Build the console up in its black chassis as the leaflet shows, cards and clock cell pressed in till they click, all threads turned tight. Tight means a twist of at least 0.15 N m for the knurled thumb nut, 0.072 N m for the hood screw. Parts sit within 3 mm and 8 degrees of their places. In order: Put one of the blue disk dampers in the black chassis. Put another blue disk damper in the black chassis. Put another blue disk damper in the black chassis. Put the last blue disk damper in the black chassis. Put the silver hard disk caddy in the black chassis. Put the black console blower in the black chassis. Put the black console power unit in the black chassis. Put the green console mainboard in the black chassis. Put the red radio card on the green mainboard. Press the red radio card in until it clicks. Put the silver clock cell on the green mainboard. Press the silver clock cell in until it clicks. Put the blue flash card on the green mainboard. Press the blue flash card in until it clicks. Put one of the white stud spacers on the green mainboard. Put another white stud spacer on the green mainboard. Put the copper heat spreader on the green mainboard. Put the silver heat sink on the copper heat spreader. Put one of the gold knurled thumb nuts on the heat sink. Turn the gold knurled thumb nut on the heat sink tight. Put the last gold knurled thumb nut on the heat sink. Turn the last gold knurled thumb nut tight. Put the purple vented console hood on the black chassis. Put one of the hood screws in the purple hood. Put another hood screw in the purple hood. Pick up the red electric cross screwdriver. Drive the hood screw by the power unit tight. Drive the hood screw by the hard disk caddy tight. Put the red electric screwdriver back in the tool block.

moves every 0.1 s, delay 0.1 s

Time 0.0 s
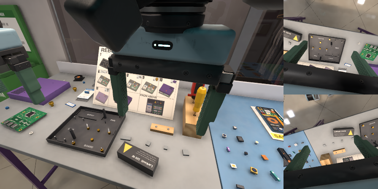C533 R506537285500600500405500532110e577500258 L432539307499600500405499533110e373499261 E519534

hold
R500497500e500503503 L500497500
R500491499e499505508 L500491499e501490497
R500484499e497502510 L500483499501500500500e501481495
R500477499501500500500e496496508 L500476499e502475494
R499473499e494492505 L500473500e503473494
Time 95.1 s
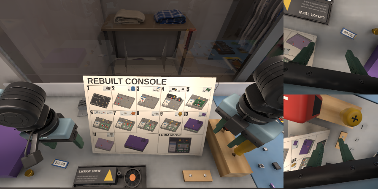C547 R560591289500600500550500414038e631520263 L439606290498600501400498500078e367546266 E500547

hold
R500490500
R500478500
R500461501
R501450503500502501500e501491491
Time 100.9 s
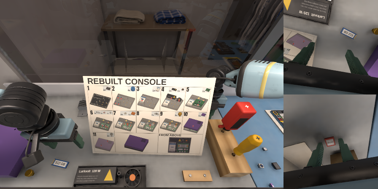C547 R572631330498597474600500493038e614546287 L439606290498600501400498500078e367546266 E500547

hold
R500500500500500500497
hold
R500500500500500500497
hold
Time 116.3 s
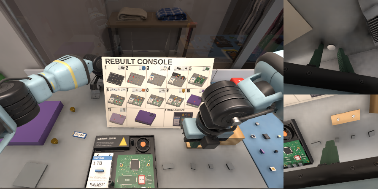C547 R542606289500600500600500503000e610514283 L462630383525593526430499571035e417564300 E500547

hold
L500500500500500500497
hold
L500500500500500500497
hold
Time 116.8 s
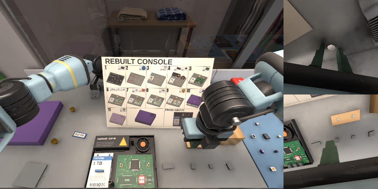C547 R542606289500600500600500503000e610514283 L462630383525593526430499571027e417564300 E500547

L500500500500500500497
hold
L500500500500500500497
hold
L500501500500500500497
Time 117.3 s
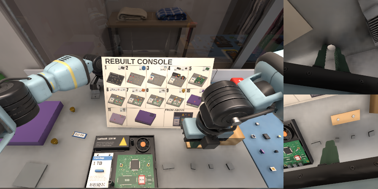C547 R542606289500600500600500503000e610514283 L462630383525593526430499571021e417564300 E500547

hold
L500500500500500500497
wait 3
L500491500
L499481499
L493472494
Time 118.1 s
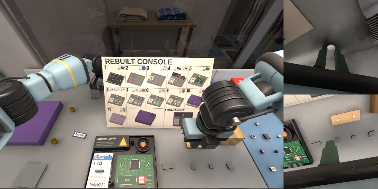C547 R542606289500600500600500503000e610514283 L462627383525593526430499571019e416563299 E500548

L486471486e469482493
L474479474
L464491464
L458499459
L458501457
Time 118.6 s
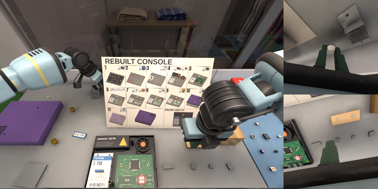C547 R542606289500600500600500503000e610514283 L449617370524593527430498571019e397557293 E500548

L458501457
L460501457e457494460
L474501459e467493466
L491501460
L514501461
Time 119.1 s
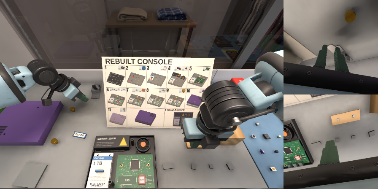C547 R542606289500600500600500503000e610514283 L432617350525593527430498571019e373554273 E500547

L532500460
L541501459
L543501458
L544500458e509503511
L544500458e513504515
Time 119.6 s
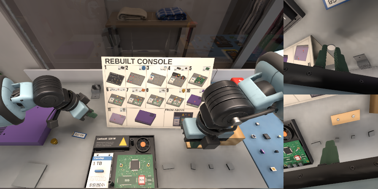C547 R542606289500600500600500503000e610514282 L447617328524593527430498571019e370555270 E500547

L544500458e517507519
L543501458
L543500458
L544500458500499500500
L543500459
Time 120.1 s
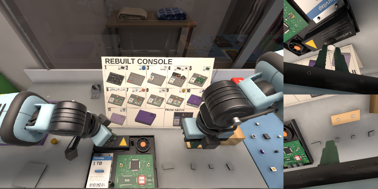C547 R542605289500600500600500503000e610514282 L471617306524593528430497571019e381560281 E500548

L543500458e549516528
L543500458e556516527
L543501459e562519523
L542501460e564520517
L538500463e562517510
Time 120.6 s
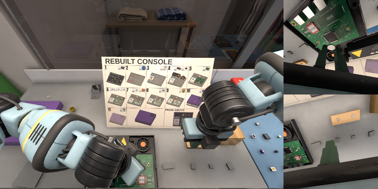C547 R542606289500600500600500503000e610514283 L497617281524593529429497570019e409570295 E500548

L527503473e545513504
L516507484e525511500
L507512494e509509498
L502516498e499508497
L500512500
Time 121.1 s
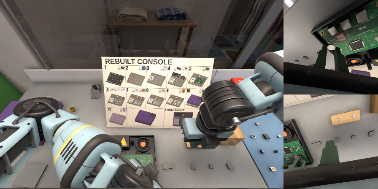C547 R542606289500600500600500503000e610514283 L508621271524593529429497570019e430577297 E500547

hold
hold
hold
L499502500
L499504500
L500506500
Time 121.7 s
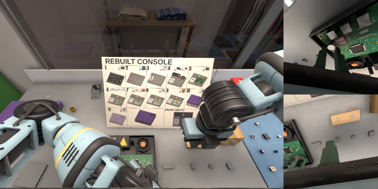C547 R542606289500600500600500503000e610514283 L507624271525593529429497570019e429578297 E500547

L501506500500500499503
hold
L499502501499499500500
L499500500498499502500
L499498500496500504500
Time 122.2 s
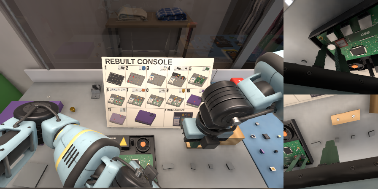C547 R542606289500600500600500503000e610514283 L507625271525593529428498570022e428579296 E500547

L498499499489500511500
L498501498482500517500
L499501498483500516500
L499500498487500512497
L498499499493500507500
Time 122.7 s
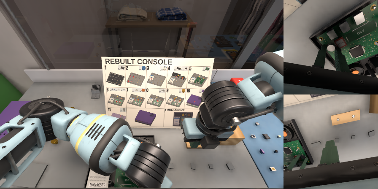C547 R542606289500600500600500503000e610514283 L507625271505600508429498570022e433577298 E500547

L499499499498500503497
L500500500
L500501500500500500497
hold
L500500500500500500497
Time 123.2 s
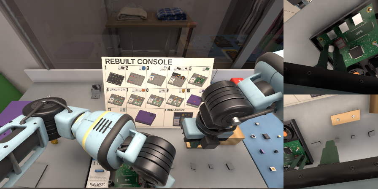C547 R542606289500600500600500503000e610514283 L506625270498600502429497570013e436577298 E500547

hold
L500500500500500500497
hold
L500500500500500500497
hold
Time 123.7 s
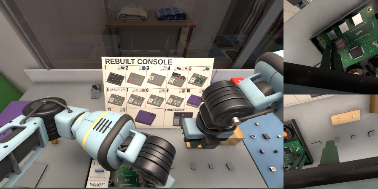C547 R542606289500600500600500503000e610514283 L506625270498600502429497570000e436577298 E500547

hold
L500503500
L500507500
L500509500
L500511500
hold
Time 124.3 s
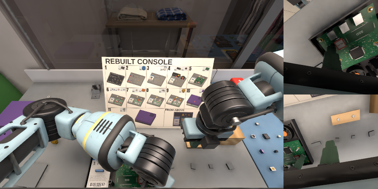C547 R542606289500600500600500503000e610514283 L506626270498600502429497570000e436578298 E500547

hold
hold
L500510500
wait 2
L500504500
R501499501 L500498500
R505494500 L500488500
R512490500 L499478501500499499500e500485506
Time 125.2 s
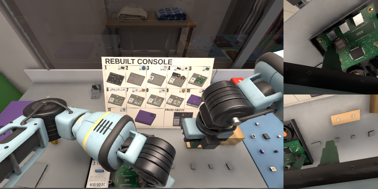C547 R542606289500600500600500503000e610514282 L506626270498600502429497570000e436578297 E500548

R525492500e531511478 L494472507500495500500e494471510
R537497500e543525470 L487471515500488500510e485469510
R536501500e539528470 L477480529500478500508e467481503
R527503499e528524476 L468493538499470500510e455493496
R514506500e514515488 L467499538500470500500
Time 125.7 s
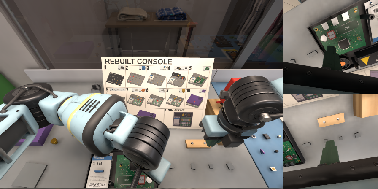C547 R555603289500600500600500503000e626522270 L500613277499600502417498556000e428566301 E500548

R504510500 L474502530500477500500
R501507500 L486506517500487500500
L495510506
R500501500 L499508501
hold
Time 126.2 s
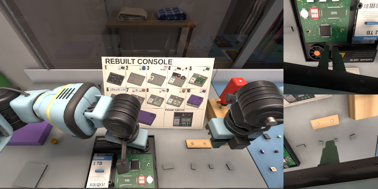C547 R560606289500600500600500503000e630526267 L490614290499600501403499524010e414567298 E500548

hold
hold
hold
B492501500
L500500500500499500500 B478504500
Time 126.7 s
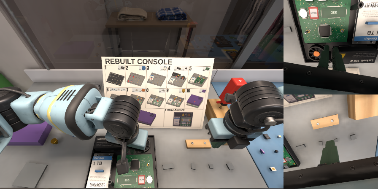C547 R559606289500600500600500503000e630526267 L489616290498600501403498525010e413567298 E500547

R500499497 L500499497 B463507500
B452508500
B445509500
B445509499
B450509499
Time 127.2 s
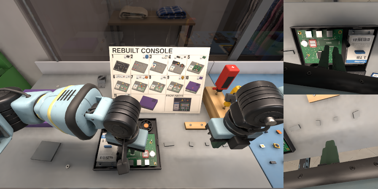C547 R560606289500600500600500503000e630526271 L489616290498600501403498524010e414567301 E500547

B459507500
B473505500
B489502500
hold
hold
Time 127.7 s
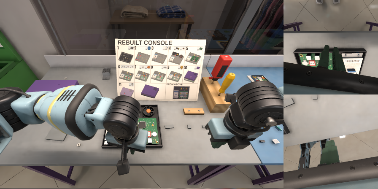C547 R560606289500600501600500503000e630527268 L490616290499600502403498524010e414567299 E500547

hold
hold
hold
hold
hold
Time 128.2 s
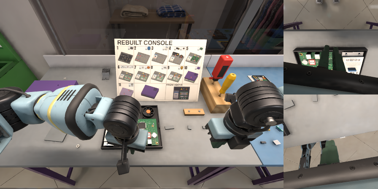C547 R560606289500600500600500503000e630526268 L489616290498600501403498524010e414567298 E500547

hold
hold
L500492500
L498485503500498500503
L490487512500491500500
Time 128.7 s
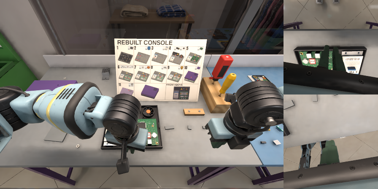C547 R560606289500600500600500503000e630526267 L489613290499600501403498523010e414567298 E500547

L481494522500482500507
L471498534500473500500
L465499543500467500512
L461500547500465500500
L461500547500464500505
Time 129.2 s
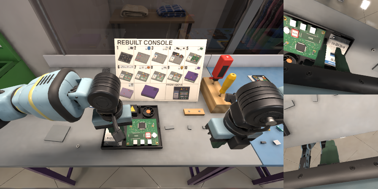C547 R560606289500600500600500503000e630526267 L476611306498600501402499479022e402564294 E500547

L461500546500464500500e478494489
L461500546500463501505e483493491
L461500547501464501500e488495493
L461500547501464500504e492497495
L462502545501465500500e496498498
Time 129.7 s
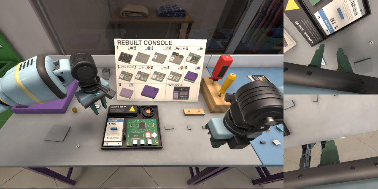C547 R560606289500600500600500503000e630526267 L456611329498600500432498426032e391562289 E500547

L464504543501467500500e500499501
L473517533501475500500e503505501
L483529521500484501500e505511501
L493531509500493501500e504512500
L499525502501498500503e502510499
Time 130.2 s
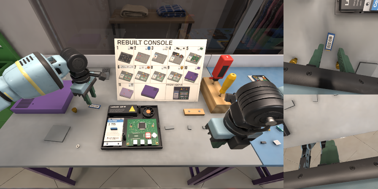C547 R560606289500600500600500503000e630526267 L439619348498600499480498402036e392563288 E500547

L501512500
hold
hold
hold
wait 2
L500495500500505500500
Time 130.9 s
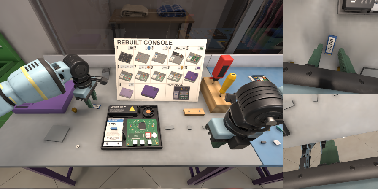C547 R560606289500600500600500503000e630526267 L439624348498600500480500402039e392566288 E500548

L500490500500512500500
L500492501500523500500
L500498500500533500500
L500500500500539501500
L500500500500542501500
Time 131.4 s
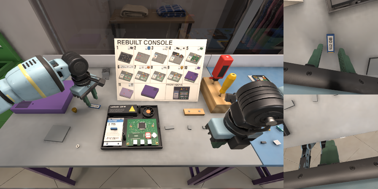C547 R560606289500600500600500503000e630526267 L439621348498600500456499410039e392564288 E500547

L500500500499543500500e500494501
L500500500499543500500
L500499501500543500500
L501501500500543500500
L500500500500543500500
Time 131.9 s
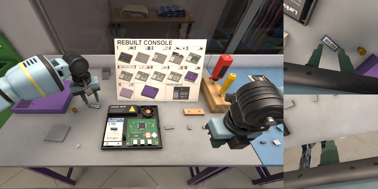C547 R560606289500600500600500503000e630526267 L439621348498600499403498476039e392563289 E500547

L500500500500543500500e499494501
L500500500500543500500
L499500501500543500500
L499500500500542500500
L500500500500543500500
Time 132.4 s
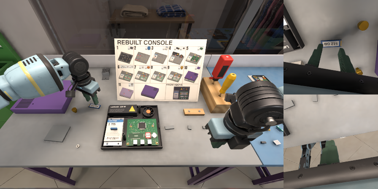C547 R560606289500600500600500503000e630526267 L439621349498600500415498553039e391561289 E500547

L500500500500543500500e500495501
L500500500500543500500
L500499501500543500500
L500501500500542501500
L500500500500535500500
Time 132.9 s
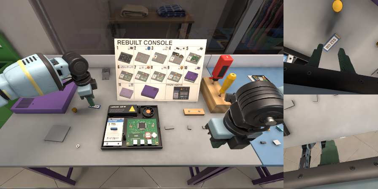C547 R560606289500600500600500503000e630526267 L439621349498600500480500598039e391559289 E500547

L500501500500526500500
L499506500500515500500
L500510500
L500508500500501500500e501500501
hold
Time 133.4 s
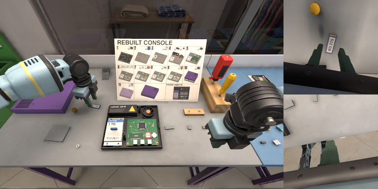C547 R560606289500600500600500503000e630526267 L439623349498600499521501598039e392560289 E500547

hold
hold
L500506500
L500512500
L500515499
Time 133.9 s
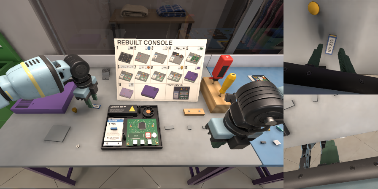C547 R560606289500600500600500503000e630526267 L439625349498600500521501598039e392560289 E500547

L500513500
L500508500
hold
L500500500
L500500500500500500471
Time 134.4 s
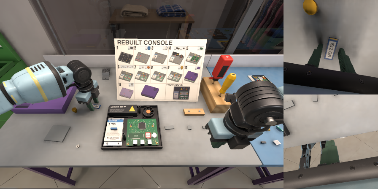C547 R560606289500600500600500503000e630526267 L439630349498600500521501598039e393563289 E500547

hold
hold
hold
hold
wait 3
L500490500
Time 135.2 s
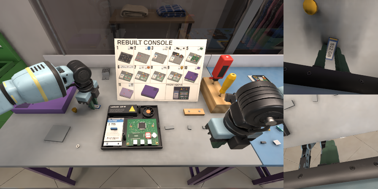C547 R560606289500600500600500503000e630526267 L439630349498600500521501598021e393563289 E500547

L502479498
L510465492500499500500
L521460484500497500500
L534468475500496500500e503486505
L544483467499495500500
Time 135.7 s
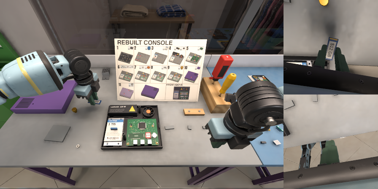C547 R560606289500600500600500503000e630526267 L444617345498600500519500598021e391558289 E500548

L549494463499495500500
L549498463499495500500
L549500462499494500500
L550500463500494499500
L550500463500495499500e531503513
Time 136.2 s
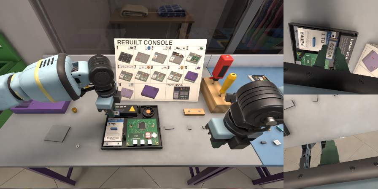C547 R560606289500600500600500503000e630526267 L472612324498600501508500600021e400558294 E500548

L549500463500495500500
L541500469500495500500
L530503476
L516512487499498499500
L506523495
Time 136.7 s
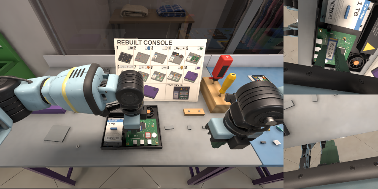C547 R560606289500600500600500503000e630526267 L493613308498600501500499600021e416560300 E500548

L501526500500500500500
L500523501
L500513500
L500504500
hold
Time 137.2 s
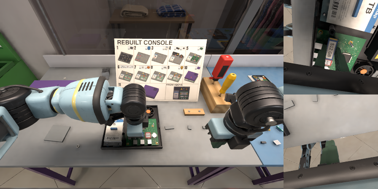C547 R560606289500600500600500503000e630526267 L494624308498600501500499600021e418566299 E500548

hold
L500502500500499500500
L499504500
L499506500
L500506500500500500510
L500504500500500500503
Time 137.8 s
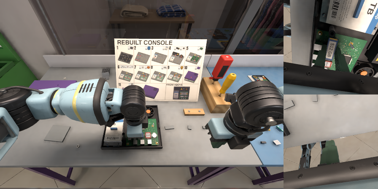C547 R560606289500600500600500503000e630526267 L494626308498600501499499600022e418567299 E500547

hold
L500498498
L501495500
L501495501500500500476
L500498500
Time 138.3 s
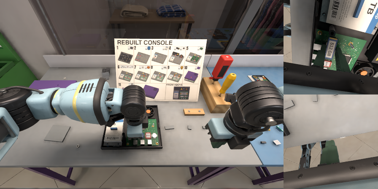C547 R560606289500600500600500503000e630526267 L494625308498600501499499600017e418567299 E500547

hold
hold
L500502500
L500505500
L500508500
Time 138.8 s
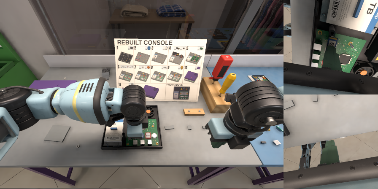C547 R560606289500600500600500503000e630526267 L494625308498600501499499600000e418567299 E500547

L500510500
L500511500
hold
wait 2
L500504500
L500498500
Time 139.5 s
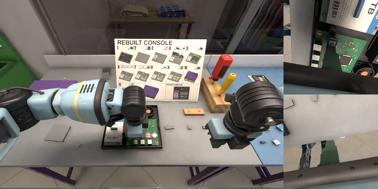C547 R560606289500600500600500503000e630527268 L494626308498600501499499600000e418568299 E500548

L500489500e500491502
L499478500e499485503
L495469499
L488467498500500500510
L471477496500500500508
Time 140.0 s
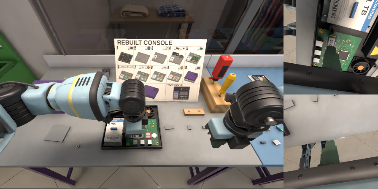C547 R560606289500600500600500503000e630526268 L493618308498600501499499600000e417563300 E500547

L455491493499500500508
L444498491
L440500490500501500507e444494471
L439500490e443492465
L439500490500501501506e446492460
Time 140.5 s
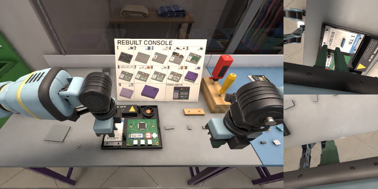C547 R560606289500600500600500503000e630526267 L472611305499600501499499600019e394559291 E500548

L440501490e449493455
L443504491500501500503e456493453
L456515492e469498461
L472526495
L487528498499500501500
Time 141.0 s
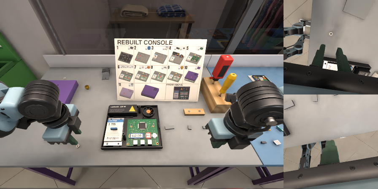C547 R560605289500600500600500503000e630526267 L439614299499600501501499600028e369555268 E500548

L496524500
L500514500
hold
hold
hold
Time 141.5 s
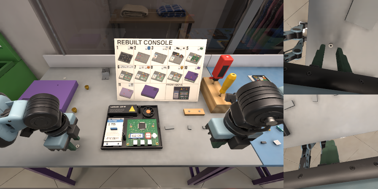C547 R560606289500600500600500503000e630526267 L435624298498600500501500600028e367559265 E500548

L500506500
L500513500
L500516500
L500514500
L500509500
